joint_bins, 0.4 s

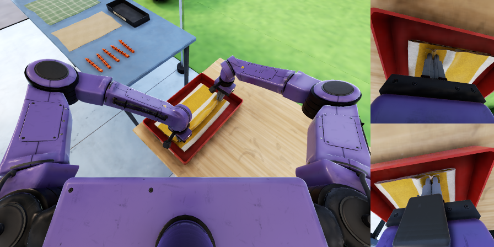R joints 86 33 72 76 68 83 -119, 578 -194 33, 0 0 -100, -67 -74 0, 6. L joints 95 20 60 117 -78 -74 76, 340 23 34, 0 0 -100, 68 74 0, 4. Torso joints 770. Base. Head 0 64. Camera 112 0 665, 44 0 -90, 0 -100 0

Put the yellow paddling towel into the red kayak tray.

128 130 128 130 128 127 128 40 128 127 128 129 128 129 129 52 128 128 128 128 128 128
